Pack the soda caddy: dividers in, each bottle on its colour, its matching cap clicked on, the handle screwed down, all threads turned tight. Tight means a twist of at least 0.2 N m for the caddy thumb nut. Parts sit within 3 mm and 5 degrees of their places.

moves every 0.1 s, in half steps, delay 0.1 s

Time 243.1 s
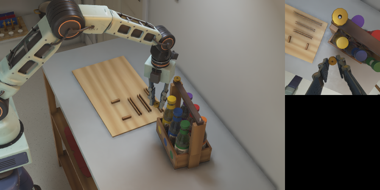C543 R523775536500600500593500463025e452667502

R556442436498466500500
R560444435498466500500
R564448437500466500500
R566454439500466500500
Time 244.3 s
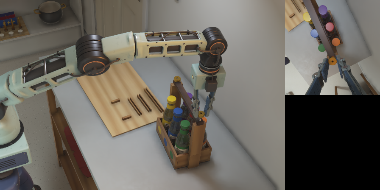C543 R557756506500600500598500518025e471689490

hold
hold
hold
R500502498502500498500
R500506496504500498500
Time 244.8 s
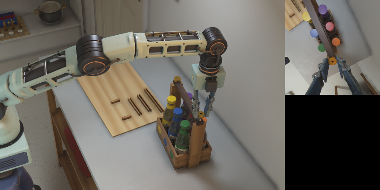C543 R557756506500600499598500518025e471690491

R498508496
R500510500
R500512500
R500516500
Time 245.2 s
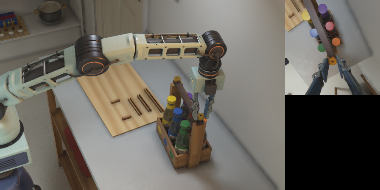C543 R557758505500600501598499518025e470688489

hold
R500504500
hold
hold
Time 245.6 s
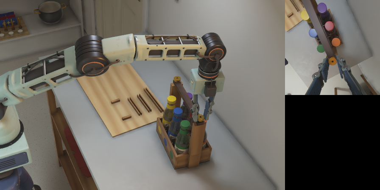C543 R557760506501600501598499518025e470689489

R500502498500516500500
R500502498500538500500
R500502498500568500500
R500502498500592500500
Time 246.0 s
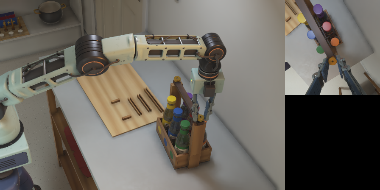C543 R557760506501600501600499504025e470688489

R500502498500604500500
R498502498500606502500
R498502498500604502500
R498502498500604502500
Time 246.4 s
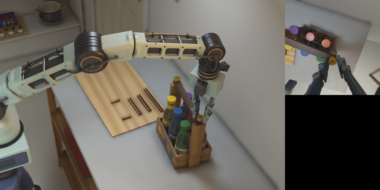C543 R557760506501600502577500437025e469687492

R498504498502604502500e503504504
R498504498502604502500
R498504498502604502500
R498502500502606502500
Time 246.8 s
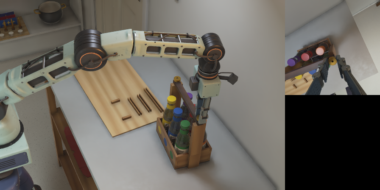C543 R557760505502600502510501401025e469687494

R498502500502606502500
R498502500502606502500
R498502500502604502500
R498502500502604502500
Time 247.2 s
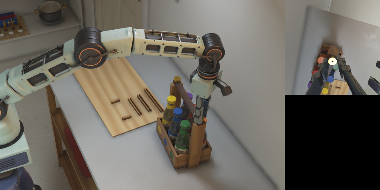C543 R557760505501600502436502423025e469687496

R498504500500604502500
R500504500500604502500
R500504500500606502500
R500504500500604504500
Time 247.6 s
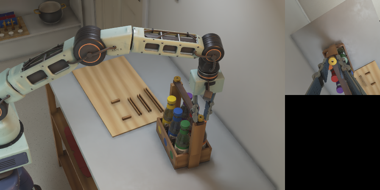C543 R557760505502600502400502491025e468687499

R500504500502606504500
R500502500502606502500
R500502500500604502500
R500502500500598502500
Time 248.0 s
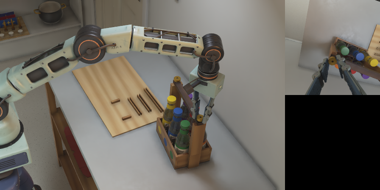C543 R557760505502600502423500564025e468687502

R500502498500562502500
hold
hold
R500502498502500500500
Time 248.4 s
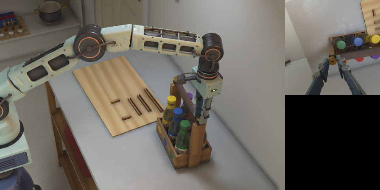C543 R557760506501600501460499592025e468688504

hold
hold
R500502498500482500510
R500502498500462500500
R500502498500434500500
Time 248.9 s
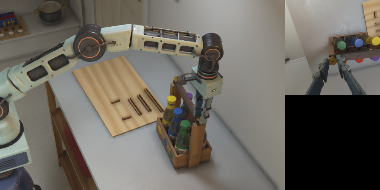C543 R557760505501600501453500588028e468688504

R500500502500408500500
R500500502500396500500
R500500500500394500500
R500500500500392498500
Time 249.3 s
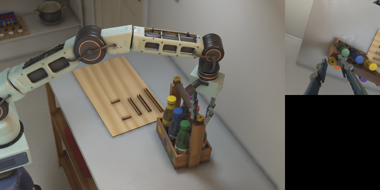C543 R557760505501600501408500539036e469688501

R500500500500394498500
R500500502500394500500
R502500500500394500500
R500500500500394500500
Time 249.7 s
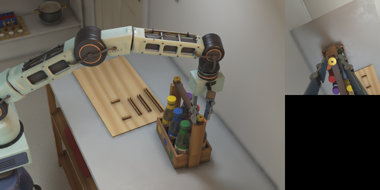C543 R557760505501600501408501462036e469687499

R500500500500394498500
R500500500500394498500
R500500500500396500500
R500500500500394500500
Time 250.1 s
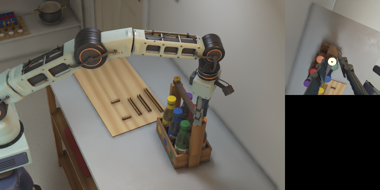C543 R557760505501600502463502407036e469687496

R500502500500396498500
R500500500500396498500
R500498500500396500500
R500500500500394500500
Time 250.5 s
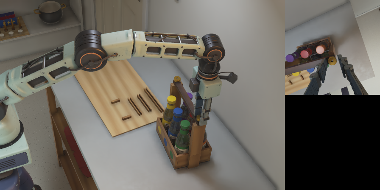C543 R557760505501600502539501408036e469687493

R500502500500396498500
R500500500500394498500
R500500500498396498500e504502482
R500502500498396498500
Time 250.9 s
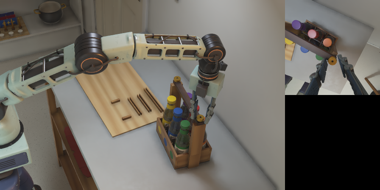C543 R557760505501600502593500464036e470688491

R500500500500396500500
R500498500500394500500
R500500500500394498500
R500500500500394498500
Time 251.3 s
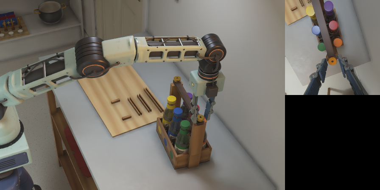C543 R557760505501600501591499541036e470689488

R500500500500396498500
R500502502500396500500
R500500502500402500500
R500500500500438498500
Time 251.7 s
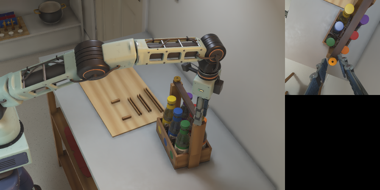C543 R557760505501600502536498593036e471690485

hold
R500498500500498500500
hold
hold
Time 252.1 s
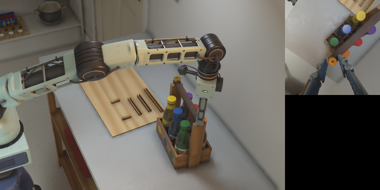C543 R557760505501600502519498598036e471690484

R500500500500516500464
R500500500500538500500
R500500500500566500500
R500500500500592502500
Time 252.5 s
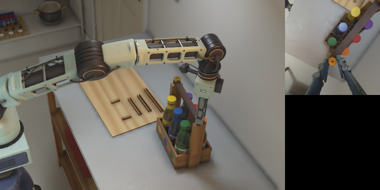C543 R557760505501600502538498593026e471690485

R500500500500604502500
R500500500500604502500
R500500500500604502500
R500500500500604502500
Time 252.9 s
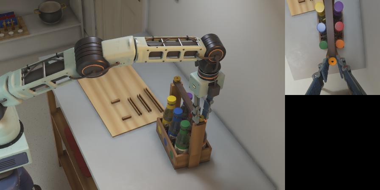C543 R557760505501600502591498541025e470689487

R500500500500606502500
R500500500500604502500
R500500500500604502500
R500500500502606502500
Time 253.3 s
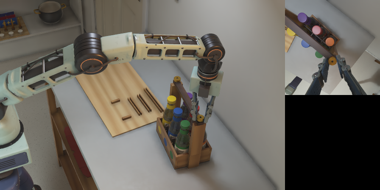C543 R557760505501600501593499464025e469687490

R500500500502606502500
R500500500502604502500
R500500500502604502500
R500500500502606502500
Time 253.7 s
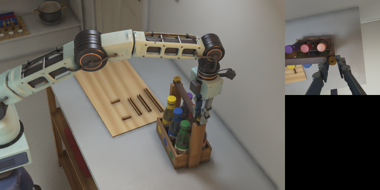C543 R557760505501600501540500408025e469687493

R500500500502604502500
R500500498502604502500
R500500498502604502500
R500500498502606500500
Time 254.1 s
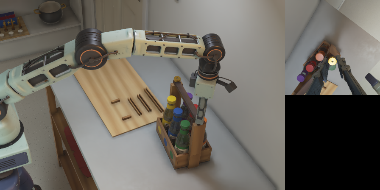C543 R557760505500600501464501407025e469688496

R500500498500604500500
R500500498500606500500
R500500498500606500500e498496504
R500500498500606502500
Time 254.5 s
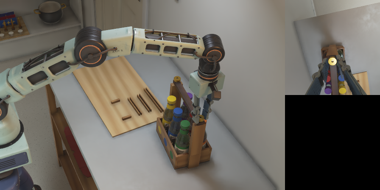C543 R557760506501600502408502460025e469687498

R500500498500604502500
R500500498500604502500
R500500498500604502500
R500500498500606502500
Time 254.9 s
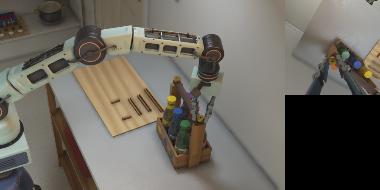C543 R557761506501600502407501537025e469687500

R500500498500604502500
R500500498500598502500
R500500498500562502500
R498500498502522502500
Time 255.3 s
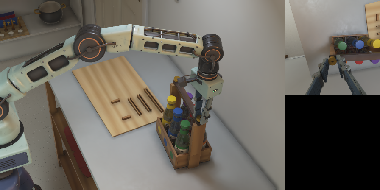C543 R557761506501600501455500589025e468688503

hold
hold
R498500498500482500510
R498500498500462500500
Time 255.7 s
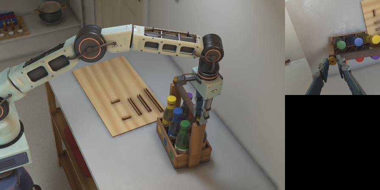C543 R557761506501600501458499591026e469688503

R500500500502432500500
R502500502502408500500
R500500500500396500500
R498500500500394498500
